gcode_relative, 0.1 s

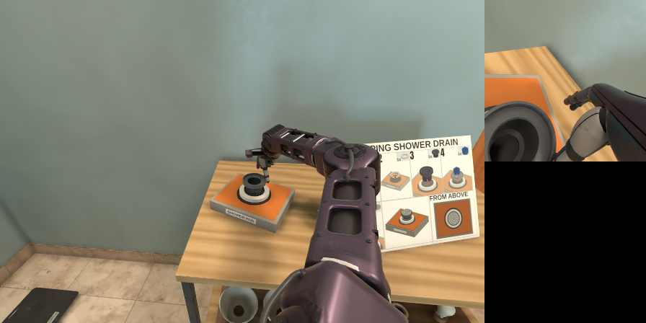R 341 -716 97, -1 -1 -100, 58 -82 0, 80, tips 5 -5 104, 20 88 105, 5 88 106, -8 34 55, -18 32 50. Base. Head -62 29. Camera 90 -87 524, 41 -77 -49, -88 -47 0

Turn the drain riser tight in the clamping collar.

G91 G1 X6.9 Y12.3 Z0.2 A0.0 B0.0 C0.0 S80.6
M100 (thumb) 1.2 -1.1 0.0
